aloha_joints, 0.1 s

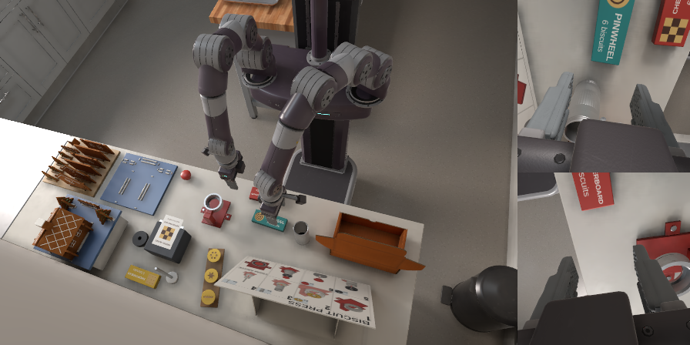R joints -2 27 29 105 0 19 -91, 407 -179 975, 0 0 -100, 100 5 0, 59. L joints -23 46 14 80 0 40 -70, 496 5 988, 0 0 -100, -100 5 0, 61. Torso joints 817. Base. Camera 862 249 2050, -40 -29 -87, -33 93 -16
[-0.399, 0.808, 0.246, 1.390, 0.004, 0.692, -1.226, 0.65, -0.028, 0.464, 0.508, 1.831, 0.007, 0.337, -1.595, 0.63, 0.817, 0.000, 0.000, 0.000]

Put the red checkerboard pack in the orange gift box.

[-0.406, 0.821, 0.247, 1.382, 0.004, 0.687, -1.218, 0.65, -0.028, 0.465, 0.508, 1.830, 0.008, 0.338, -1.596, 0.63, 0.817, 0.000, 0.000, 0.000]
